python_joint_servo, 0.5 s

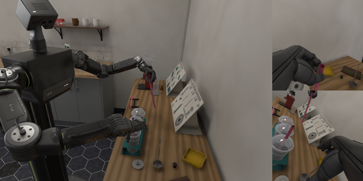R joints 68 32 -79 85 101 -41 -31, 555 6 264, 0 28 -96, 34 90 27, 81, tips 13 -12 103, 18 87 105, 3 91 105, -11 91 102, -23 88 86. L joints -2 55 26 95 101 -63 3, 493 423 367, 22 -71 -67, -97 -9 -22, 8, tips 12 -29 105, 20 -49 105, 5 -50 105, -8 -34 52, -17 -33 48. Torso joints 928. Base. Camera 786 -600 808, -32 84 -43, 93 37 2
right.servo_j([1.191, 0.553, -1.384, 1.476, 1.759, -0.708, -0.537])
right.gripper.move(0.081)
right.move_thumb(0.013, -0.012, 0.103)
right.move_index(0.018, 0.087, 0.105)
right.move_middle(0.003, 0.091, 0.105)
right.move_ring(-0.011, 0.091, 0.102)
right.move_little(-0.023, 0.088, 0.086)
left.servo_j([-0.031, 0.966, 0.449, 1.655, 1.758, -1.103, 0.056])
left.gripper.move(0.008)
left.move_thumb(0.012, -0.029, 0.105)
left.move_index(0.020, -0.049, 0.105)
left.move_middle(0.005, -0.050, 0.105)
left.move_ring(-0.008, -0.034, 0.052)
left.move_little(-0.017, -0.033, 0.048)
torso.move(0.928)
base.move(0.000, 0.000, 0.000)

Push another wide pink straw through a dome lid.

right.servo_j([1.191, 0.553, -1.384, 1.477, 1.759, -0.707, -0.537])
right.move_thumb(0.012, -0.012, 0.102)
right.move_index(0.018, 0.089, 0.104)
right.move_middle(0.003, 0.090, 0.105)
right.move_little(-0.023, 0.089, 0.085)
left.servo_j([0.039, 0.938, 0.360, 1.730, 1.903, -1.168, 0.239])
left.gripper.move(0.000)
left.move_thumb(0.012, -0.032, 0.104)
left.move_index(0.019, -0.047, 0.105)
left.move_middle(0.005, -0.048, 0.105)
left.move_ring(-0.008, -0.035, 0.052)
left.move_little(-0.018, -0.033, 0.048)
